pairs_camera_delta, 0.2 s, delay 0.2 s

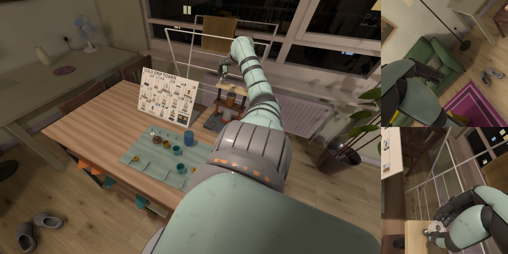R 165 -259 808, 0 70 72, -30 -68 66, 15, tips 13 25 104, 20 52 106, 6 54 105. L -562 226 15, -1 69 72, 89 33 -31, 81, tips 13 10 103, 18 -89 104, 3 -90 105. Base. Head -63 46. Camera 697, 0 -69 -72

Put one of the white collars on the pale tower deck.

R: position x=-1 y=+2 z=+1 rotation rx=+0.1 ry=+0.1 rz=+0.0 grip=-15 thumb thumb_x=+1 thumb_y=+9 thumb_z=-2 index index_x=-1 index_y=-5 index_z=-1 middle middle_x=+0 middle_y=-4 middle_z=-1 | L: position x=+0 y=+0 z=+0 rotation rx=+0.1 ry=+0.1 rz=-0.1 | base forward=+0 left=+0 turn_left=+0.0 | head pan=+0.1 tilt=+0.0
